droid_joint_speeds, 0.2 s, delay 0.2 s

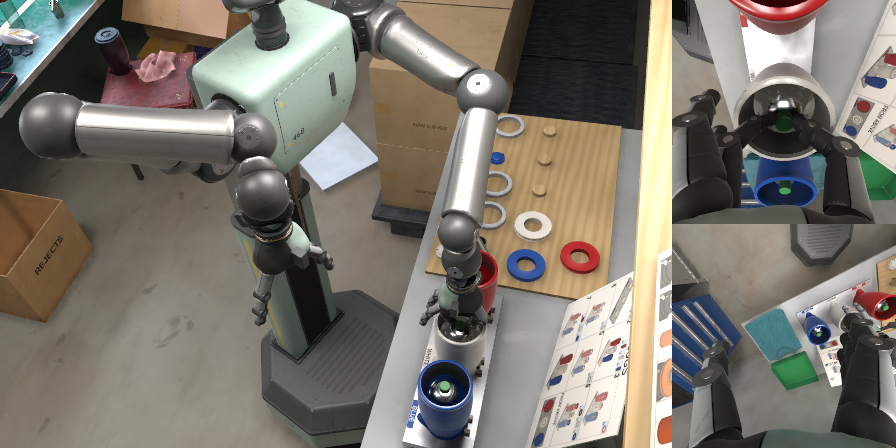R joints -2 136 22 124 -74 47 51, 383 -352 1367, -1 0 -100, 0 100 0, 126, tips 0 -75 145, 23 74 147, 0 74 147, -23 74 147. L joints 88 -3 -114 71 -66 5 2, 531 -52 989, 1 0 -100, 96 28 1, 14, tips 0 17 143, 23 -77 145, 0 -14 146, -23 -78 145. Torso joints 920. Base. Camera 950 -730 2300, -48 43 -76, 76 64 -12

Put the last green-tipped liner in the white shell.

[-0.01, 0.00, 0.00, 0.00, 0.00, 0.00, 0.00, 0.00, 0.000, 0.000, 0.000, 0.000, 0.000, 0.000, 0.000, 0.000, 0.000, 0.000, 0.000, 0.000, 0.12, -0.05, -0.23, 0.04, 0.21, 0.18, -1.12, 1.00, 0.000, 0.000, 0.000, 0.000, 0.000, 0.000, 0.000, 0.000, 0.000, 0.000, 0.000, 0.000, 0.000, 0.000, 0.000, 0.00]
